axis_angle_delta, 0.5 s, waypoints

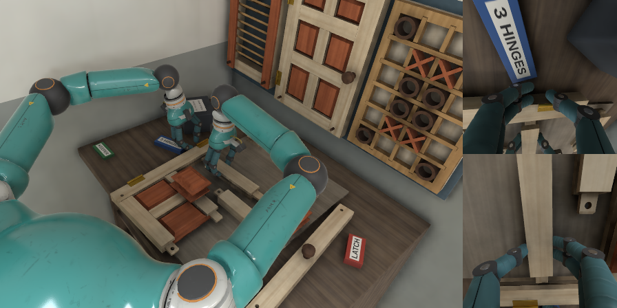R 558 -78 37, 0 -1 -100, -92 38 0, 32, tips 0 -25 145, 12 24 146, -12 24 147. L 623 53 39, 10 -27 -96, 92 -34 19, 18, tips 0 18 146, 12 -17 147, -12 -17 146. Base. Camera -165 -346 742, 72 24 -65, 36 -93 6

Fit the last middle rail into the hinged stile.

right position: 0.3 0.7 -0.1; rotation: -0.16 -0.99 0.06 0.2; gripper: 1.8; thumb: 0.0 3.1 -1.4; index: 0.0 -2.8 -1.1; middle: 0.0 -2.8 -1.1
left position: 0.0 0.0 0.0; gripper: 1.8; thumb: 0.0 0.0 0.0; index: 0.0 0.0 0.0; middle: 0.0 0.0 0.0
base: 0.0 0.0 0.0
